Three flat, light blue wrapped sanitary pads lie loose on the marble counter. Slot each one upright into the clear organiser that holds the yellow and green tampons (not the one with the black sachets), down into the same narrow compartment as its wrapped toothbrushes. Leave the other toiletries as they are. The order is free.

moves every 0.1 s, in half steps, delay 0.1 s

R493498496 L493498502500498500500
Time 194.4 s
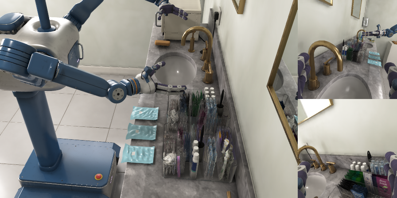C538 R522650477586507550548522415126t500425646i512574647m488574647e400603433 L532650620524506403403497476126t500575645i512426647m488426647e440618656

R494494486 L495492511
R494484492e546472530 L495482506e542510473
R494474495e549458533 L493472502e543496472
R494464495500502500500e548448531 L493464502e542484473
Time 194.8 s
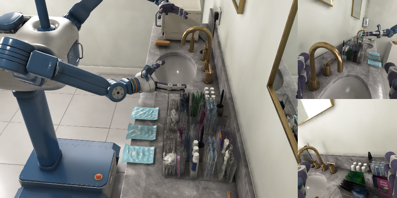C538 R522648476587507550547522415126t500425646i512574647m488574647e399602432 L532648621525506403403497475126t500575645i512426647m488426647e440617656

R493454493e545444531 L492454503e540480475
R491444495e541440533 L492444503e539476473
R491448495e543440533 L493446502e540476472
R491456495e548442531 L493456502e543480472
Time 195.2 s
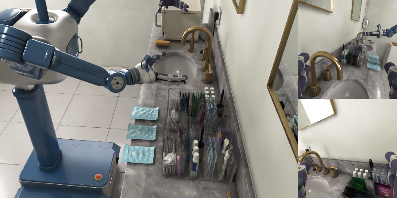C538 R522636476587507550547522415126t500425646i512574647m488574647e398591432 L532636621525506403403497475126t500575645i512426647m488426647e439606656

R494460495e550444531 L493458502e543480472
R496456493e549442533 L493456502e542480473
R493460493e549444533 L492460503e545482473
R491458492e549444530 L492458503e545482473
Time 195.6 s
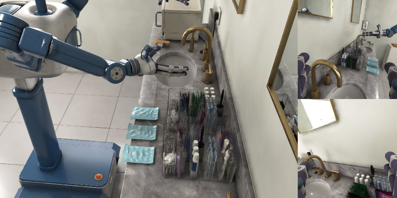C538 R522628476587507550547522415126t500425646i512574647m488574647e398582432 L532628621525506403403497475126t500575645i512426647m488426647e439597656

R493458493e549442533 L492456503e546480472
R493456493e550440534 L493456502e544480470
R493456493e549440533 L492456503e544480470
R493454493e549438533 L493454504e544478470
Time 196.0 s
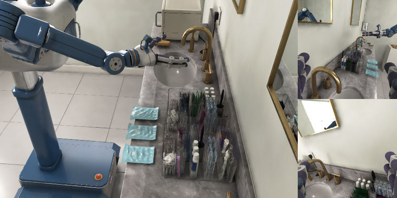C538 R522618476587507550547522415126t500425646i512574647m488574647e398574432 L532619621525506403403497475126t500575645i512426647m488426647e439588657

R493454493e550438534 L492452503e546478472
R493458493e550440534 L492456503e547480470
R493458493e550440534 L492456503e547480470
R493464493e553444534 L492464503e547484470
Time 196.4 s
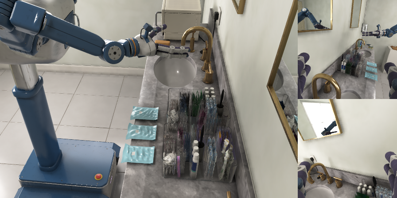C538 R522610476587507550547522415126t500425646i512574647m488574647e398567432 L532611621525506403403497475126t500575645i512426647m488426647e439580657

R493472493e557448532 L493472502e550488470
L493486502
hold
hold
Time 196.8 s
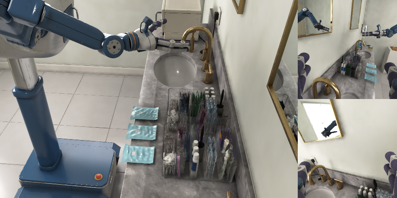C538 R522606476587507550547523415126t500425646i512574647m488574647e398560431 L532606621525506403403497475126t500575645i512426647m488426647e439574657

hold
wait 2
R490498493
R486506498497500503500 L493496504
R482520505492494509500
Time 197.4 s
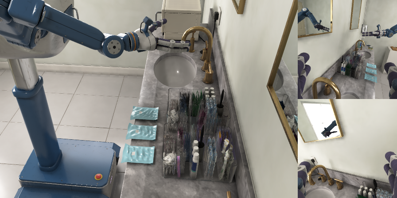C538 R522606477587507550547522415126t500425646i512574647m488574647e398561431 L532606621525506403403497475126t500575645i512426647m488426647e439574657

R473536511486490512500
R465550517481488515500
R457562517476484516500
R451572514471482519500
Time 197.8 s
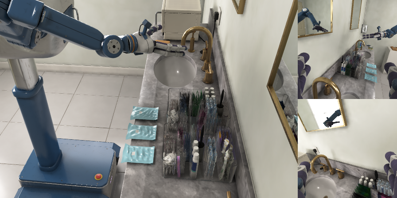C538 R517616481581520556553517417126t500425646i512574647m488574647e398562430 L532606621525506403403497475126t500575645i512426647m488426647e439574657

R448578506467484521500
R443580496461484518500
R444576486458486515500 L492498503
R447574477455488513500
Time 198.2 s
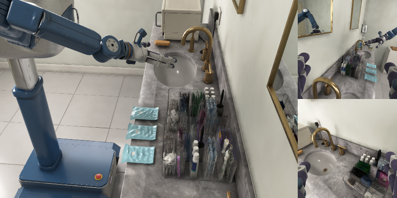C538 R509631484571541557561506421126t500425646i512574647m488574647e397564428 L532606621525506403403497475126t500575645i512426647m488426647e439574657

R454564470455490507500
R462552464455492501500
R469538463456494494500
R473522461459496488500
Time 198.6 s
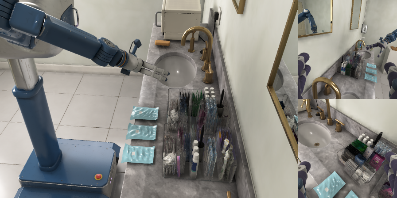C538 R503648480566562543567480428126t500425646i512574647m488574647e399564429 L532606621525506403403497475126t500575645i512426647m488426647e439574657

R476506461467496488500
R478496462474494489500
R478492465481496491500
R479490472486496492500
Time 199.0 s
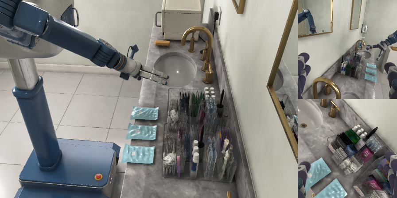C538 R502652475569565531567458438126t500425646i512574647m488574647e399565427 L532606621525506403403497475126t500575645i512426647m488426647e439574657

R482488478490496493500
R482488481496498496500
hold
hold
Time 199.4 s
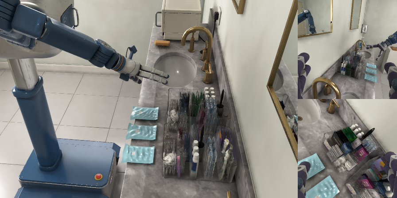C538 R503652474571564529566452442126t500425646i512574647m488574647e399566427 L532606621525506403403497475126t500575645i512426647m488426647e439574657

hold
R474492481496498499500t500506500i500493500m500493500
R473494480493498499500t500512500i500488500m500488500
R471498478493496499500t500511500i500489500m500489500
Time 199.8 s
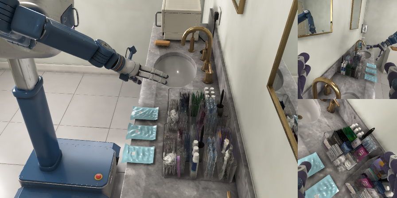C538 R502653474571565528567451444124t500429646i512570647m488570647e398566427 L532606621525506403403497475126t500575645i512426647m488426647e439574657

R470502477490494499500t500509499i500490499m500490499
R470512480484494499500t500507500i500489500m500489500
R471522484482496499500t500506500i500489500m500489500
R473530488479496499500t500506500i500488500m500488500
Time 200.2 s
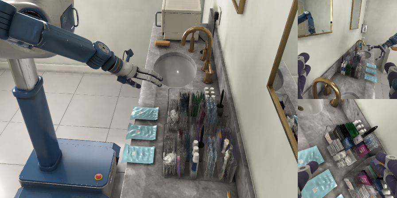C538 R499657473571567524568445453095t500442646i512553647m488553647e399568425 L532606621525506403403497475126t500575645i512426647m488426647e439574657

R474536492480496498500t500507500i500496500m500496500
R473548502477494495500t500507500i500496500m500496500
R471558514477492492500t500508500i500497500m500497500
R467566532481490491500t500499500
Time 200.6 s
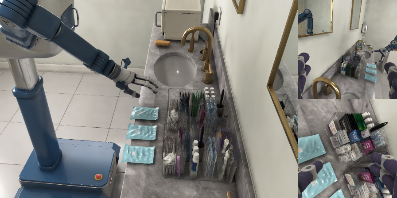C538 R496669475572568515568435466080t500450646i512547647m488547647e414563435 L532606621525506403403497475126t500575645i512426647m488426647e439574657

R465572546484486488500t500501500
R459572555487486488500t500503500
R455570556488488489500t500504500i500497500m500497500
R451566552488488486500i500499500m500499500
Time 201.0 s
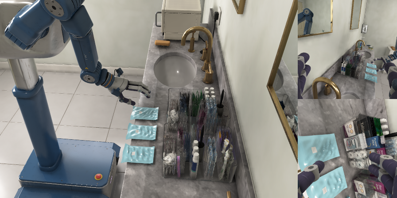C538 R489685486576564514565427479076t500452646i512545647m488545647e442568459 L532606621525506403403497475126t500575645i512426647m488426647e439574657

R448562547485490483500t500502500i500498500m500498500
R447554538482494481500t500501500i500501500m500501500
R450546535481496476500
R463532528484498479500
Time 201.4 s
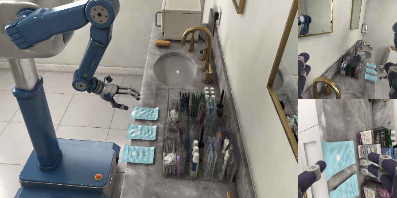C538 R479696495583555512556417492074t500454646i512544647m488544647e460591488 L532606621525506403403497475126t500575645i512426647m488426647e439574657

R476520519487500485500
R487508507493502490500
hold
hold
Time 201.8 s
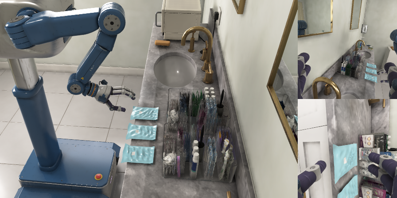C538 R476699498587549508549413497074t500454646i512545647m488545647e461601501 L532606621525506403403497475126t500575645i512426647m488426647e439574657

hold
hold
hold
R494498503
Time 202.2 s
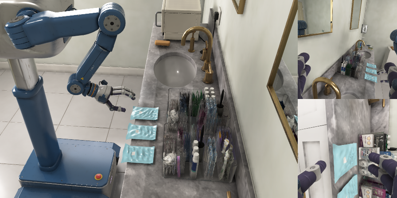C538 R477699497587549508549413497074t500454646i512545647m488545647e461601500 L532606621525506403403497475126t500575645i512426647m488426647e439574657

R492498503
hold
hold
hold
R499504499500500497500t500504500i500495500m500495500
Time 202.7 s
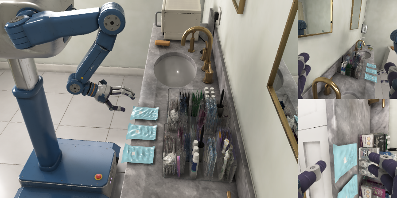C538 R476699498587549508549413497074t500454646i512545647m488545647e461601501 L532606621525506403403497475126t500575645i512426647m488426647e439574657

R503506497
R503508497500502497500t500504500
R501510499500502497500t500504500i500495500m500495500
R501512499500500497500t500504500i500495500m500495500
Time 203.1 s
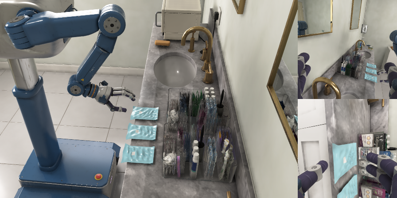C538 R477700497588547508548412497066t500457646i512540647m488540647e462603499 L532606621525506403403497475126t500575645i512426647m488426647e439574657

R501514501t500505500i500495500m500495500
R500518500t500505500i500495500m500495500
R501520501t500505500i500495500m500495500
R503520500t500505500i500495500m500495500
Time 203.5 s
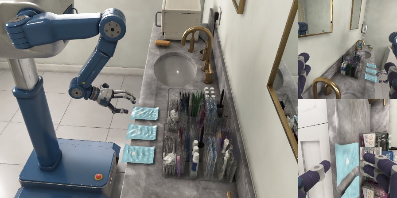C538 R478703497588546508547412497056t500462646i512535647m488535647e462606498 L532606621525506403403497475126t500575645i512426647m488426647e439574657

R503518500t500505500i500495500m500495500
R503512500t500506500i500495500m500495500
R506508500t500506500i500495500m500495500
R506506500t500506500i500494500m500494500
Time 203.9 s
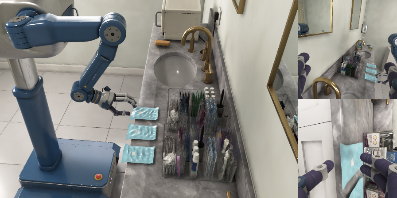C538 R480707497588546508547412497043t500469646i512529647m488529647e462609496 L532606621525506403403497475126t500575645i512426647m488426647e439574657

R506506500t500506500i500494500m500494500
R506504500t500506500i500494500m500494500
R504504501t500506500i500494500m500494500
R501504501t500506500i500494500m500494500
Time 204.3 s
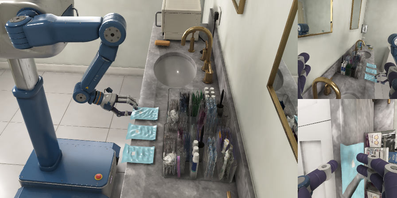C538 R482708496588546508547412497029t500476646i512522647m488522647e462609495 L532606621525506403403497475126t500575645i512426647m488426647e439574657

R499504501t500506500i500494500m500494500
R497502500t500506500i500494500m500494500
R500498500t500506500i500494500m500494500
R503478500t500506500i500494500m500494500
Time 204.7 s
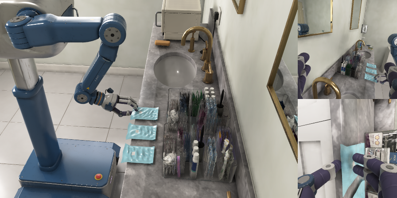C538 R483709496588546508547412497015t500484646i512515647m488515647e462609495 L532606621525506403403497475126t500575645i512426647m488426647e439574657

R506456500t500506500i500494500m500494500
R510448501t500501499i500494499m500499499
R514452500i500494499
R508472500t500506498i500498499m500496498
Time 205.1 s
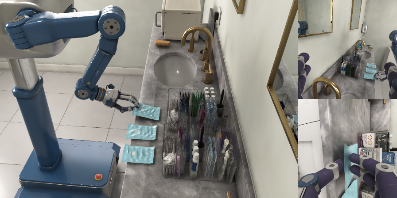C538 R485700496588547508547412497007t500487646i512510647m488512647e461597497 L532606621525506403403497475126t500575645i512426647m488426647e439574657

R501490501t500510496i500497498m500493498
Rt500513495i500495497m500491497
Rt500510496i500493497
hold
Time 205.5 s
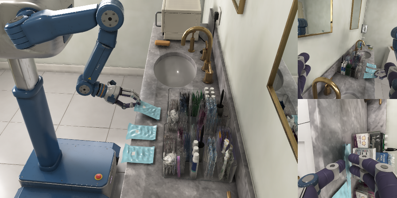C538 R487698496588547508547412497004t500489645i512510647m488511646e461596498 L532606621525506403403497475126t500575645i512426647m488426647e439574657

Rm500492497
hold
hold
R493486490500498492500
R487468479500496483500
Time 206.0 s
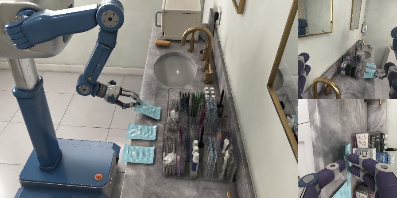C538 R487696496589544508545411498003t500490645i512509646m488511646e461596495 L532606621525506403403497475126t500575645i512426647m488426647e439574657

R481450465499496475500
R479436458499496466500
R480428454499498460500
R490422452499500463500
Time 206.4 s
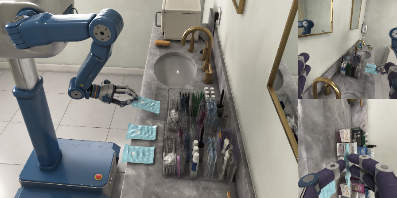C538 R484683487597523510524403499003t500490645i512509646m488511646e458598467 L532606621525506403403497475126t500575645i512426647m488426647e439574657

R514422456498502473500
R540424458500500483500
R557432463501500499500
R563440466502502513500
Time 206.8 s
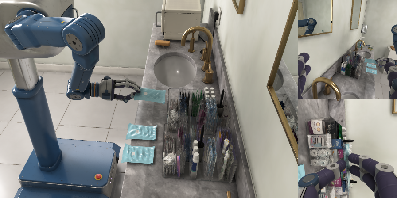C538 R492667479599512508512401499003t500490645i512509646m488511646e442587444 L532606621525506403403497475126t500575645i512426647m488426647e439574657

R557446469502504521500
R546448472504504528500
R535450478505504532500
R525452479504504534500
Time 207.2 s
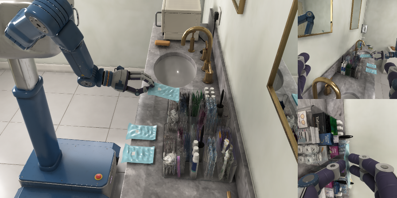C538 R503657474595530506531405496003t500490645i512509646m488511646e423568438 L532606621525506403403497475126t500575645i512426647m488426647e439574657

R522452480501504534500m500491497
R521448481501502534500
R524442481502502532500
R526438481502500530500
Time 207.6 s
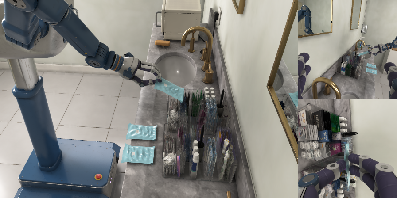C538 R510647471585553506553415494003t500490645i512509646m488510647e410552445 L532606621525506403403497475126t500575645i512426647m488426647e439574657

R524442484503498523500
R515452487503498514500
R502470486
hold
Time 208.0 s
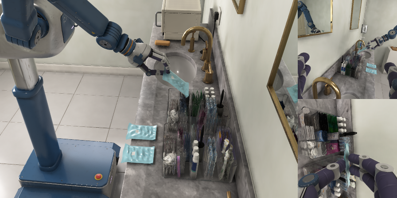C538 R515638470578562507563422493003t500490645i512509646m488510647e407545453 L532606621525506403403497475126t500575645i512426647m488426647e439574657

R487494488
hold
hold
hold
Rt500508497m500490496
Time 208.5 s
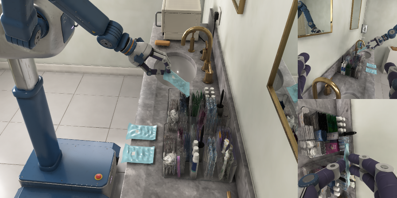C538 R515638470578562507563422493003t500490645i512509646m488510647e407545453 L532606621525506403403497475126t500575645i512426647m488426647e439574657

R487494488
hold
hold
R487492490
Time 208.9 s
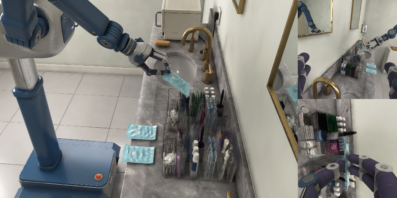C538 R515638470578562507562422493003t500489646i512509646m488509646e407546452 L532606621525506403403497475126t500575645i512426647m488426647e439574657

hold
R488492489
R492494485501500501500
R499498477502502504500
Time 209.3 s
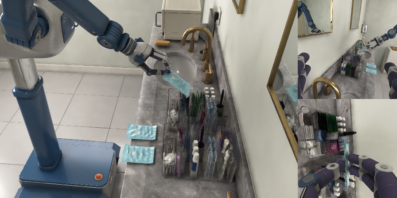C538 R516638469578562507563422493003t500489646i512509646m488509646e407546452 L532606621525506403403497475126t500575645i512426647m488426647e439574657

R508500469500502506500
R517498461502502507500
R523500453503500508500
R523502450505498518500
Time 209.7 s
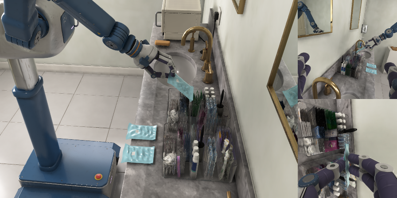C538 R522640465575566507566426491003t500489646i512509646m488509646e413548452 L532606621525506403403497475126t500575645i512426647m488426647e439574657

R532506445496498521500
R535504442494508521500
R538504451499510521500
R541504459501506520500
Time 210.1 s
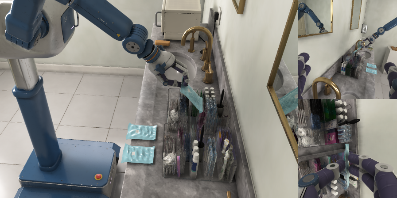C538 R531643456565575507576435491003t500489646i512509646m488509646e421551455 L532606621525506403403497475126t500575645i512426647m488426647e439574657

R541504465502502518500
R539502468503502520500
R530502474503500520500
R521500481502500518500
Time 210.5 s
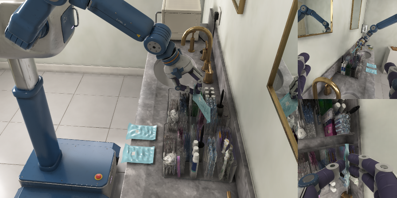C538 R542645447551585508586450488003t500489646i512509646m488509646e435561459 L532606621525506403403497475126t500575645i512426647m488426647e439574657

R514498488502498518500
R508496497502498516500
R499502504503496514500
R490506507505496515500
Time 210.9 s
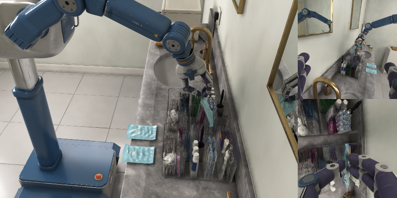C538 R546645446539591511592462489003t500489646i512509646m488509646e443569461 L532606621525506403403497475126t500575645i512426647m488426647e439574657

R485508510505496515500
R476516513503496514500
R473520513503498514500
R471522514503498511500
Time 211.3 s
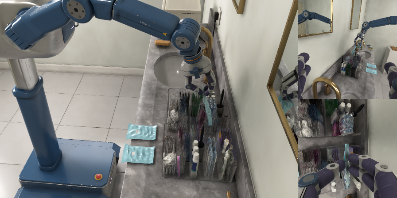C538 R547644447532594514595469492003t500489646i512509646m488509646e447574463 L532606621525506403403497475126t500575645i512426647m488426647e439574657

hold
R469524509503500508500
hold
Ri500495498m500491495
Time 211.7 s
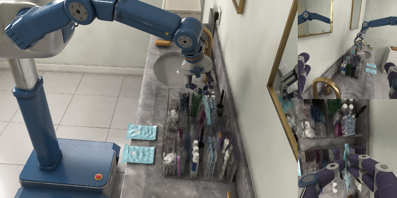C538 R547644447530594514595471492003t500489646i512509646m488509646e447574463 L532606621525506403403497475126t500575645i512426647m488426647e439574657

R471526511
R472530509
R473540505503498506500
R475554501
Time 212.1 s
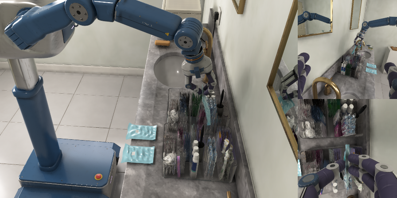C538 R547645447530594514595471492003t500489646i512509646m488509645e448576463 L532606621525506403403497475126t500575645i512426647m488426647e439574657

R477564495503496503500
R479568494501496501500
R477560492501498501500
R474554495501500501500
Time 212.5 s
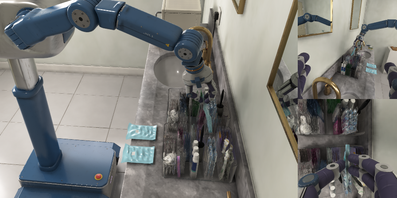C538 R549652445532594515595469494003t500489646i512509646m488508645e449579461 L532606621525506403403497475126t500575645i512426647m488426647e439574657

R474554498501500501500
R475558504503500503500
R476562508503500503500
R476570511501502501500
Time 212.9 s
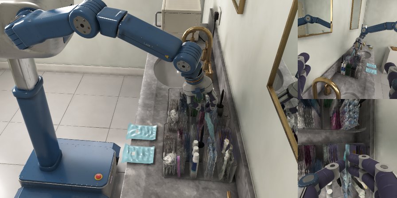C538 R550661442535592516594465495003t500489646i512509646m488508645e451585459 L532606621525506403403497475126t500575645i512426647m488426647e439574657

R478576512501502501500
R476578513503500500500
R478576512501500499500
R479570510503502497500
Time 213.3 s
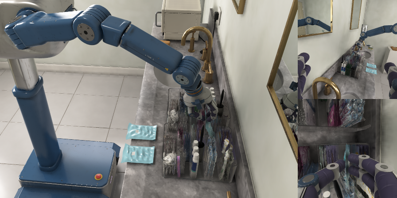C538 R552673442539591515592462494003t500489646i512509646m488508645e453591459 L532606621525506403403497475126t500575645i512426647m488426647e439574657

R478566512504504498500
R476554511503504500500
R475542512503502500500
R471534514503502503500
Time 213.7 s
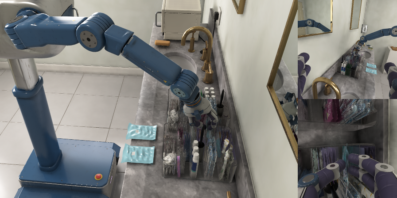C538 R554681442543589514590457492003t500489646i512509646m488508645e454595459 L532606621525506403403497475126t500575645i512426647m488426647e439574657

R468526511
hold
hold
hold
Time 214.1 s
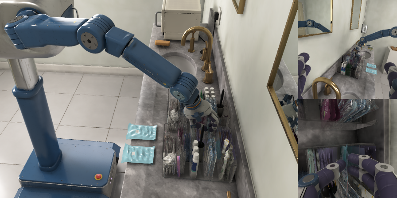C538 R555682442545588514589456492003t500489646i512509646m488508645e454596459 L532606621525506403403497475126t500575645i512426647m488426647e439574657

hold
R465522514
hold
R466522515
